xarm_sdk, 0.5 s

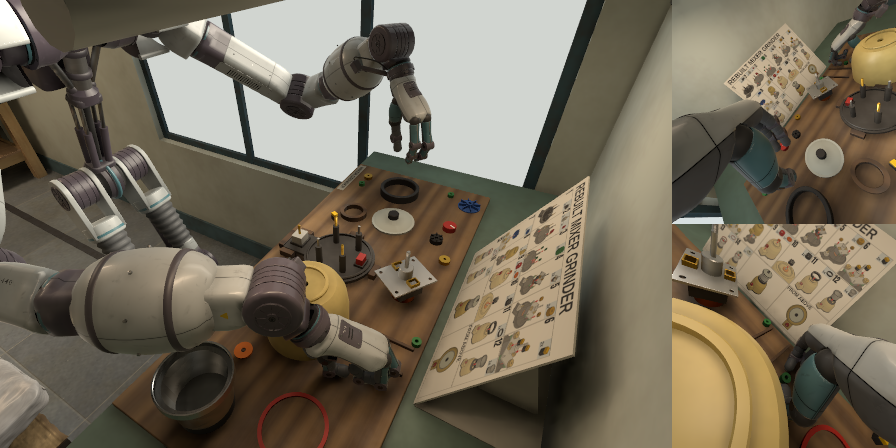R 878 -194 11, -1 0 -100, 94 35 0, 14, tips 24 34 133, 26 82 135, 8 54 93. L 747 305 194, -1 1 -100, -87 50 1, 41, tips 21 -27 153, 34 -88 154, 10 -89 154. Base. Camera 1026 -508 629, -40 67 -62, 87 50 -2
right.set_servo_cartesian([877.6, -194.3, 11.3, -179.8, -0.3, 110.3])
right.set_gripper_position(101)
right.move_thumb(24.4, 33.6, 132.9)
right.move_index(25.7, 82.1, 134.9)
right.move_middle(8.5, 54.1, 93.0)
left.set_servo_cartesian([747.3, 305.0, 193.6, 179.5, 0.2, -119.8])
left.set_gripper_position(292)
left.move_thumb(21.3, -27.2, 153.2)
left.move_index(33.9, -87.9, 154.4)
left.move_middle(9.6, -88.9, 154.2)
base.move(0.0, 0.0, 0.0)

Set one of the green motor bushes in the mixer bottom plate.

right.set_servo_cartesian([877.8, -195.1, 9.1, -179.4, -0.2, 110.3])
right.set_gripper_position(61)
right.move_thumb(24.4, 38.6, 132.9)
right.move_index(26.7, 77.4, 135.1)
right.move_middle(7.7, 54.2, 93.1)
left.set_servo_cartesian([748.1, 304.8, 193.6, 179.5, 0.2, -119.8])
left.set_gripper_position(293)
left.move_thumb(21.2, -27.3, 153.2)
left.move_middle(9.5, -89.6, 154.2)
